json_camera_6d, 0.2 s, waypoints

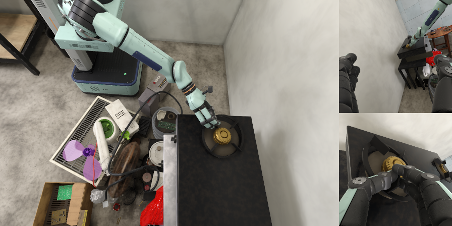R 200 42 768, 62 75 21, -34 50 -80, 0, tips 0 -6 174, 15 2 175, -15 7 177. L 55 -765 857, 34 89 -30, -89 41 19, 152, tips 0 92 177, 15 -91 178, -15 -91 178. Camera 1481, 5 -41 -91
{"right": {"position": [0.200, 0.042, 0.768], "rotation": [0.708, -0.422, -0.566, -0.337, 0.503, -0.796], "gripper": 0.000, "thumb": [0.000, -0.006, 0.174], "index": [0.015, 0.002, 0.175], "middle": [-0.015, 0.007, 0.177]}, "left": {"position": [0.055, -0.765, 0.857], "rotation": [-0.294, -0.203, -0.934, -0.894, 0.405, 0.193], "gripper": 0.152, "thumb": [0.000, 0.092, 0.177], "index": [0.015, -0.091, 0.178], "middle": [-0.015, -0.091, 0.178]}}

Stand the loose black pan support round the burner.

{"right": {"position": [0.196, 0.046, 0.788], "rotation": [0.706, -0.424, -0.567, -0.338, 0.503, -0.796], "gripper": 0.000, "thumb": [0.000, 0.016, 0.161], "index": [0.015, -0.014, 0.167], "middle": [-0.015, -0.013, 0.166]}, "left": {"position": [0.055, -0.765, 0.857], "rotation": [-0.294, -0.204, -0.934, -0.894, 0.406, 0.193], "gripper": 0.152, "thumb": [0.000, 0.092, 0.177], "index": [0.015, -0.091, 0.178], "middle": [-0.015, -0.091, 0.178]}}
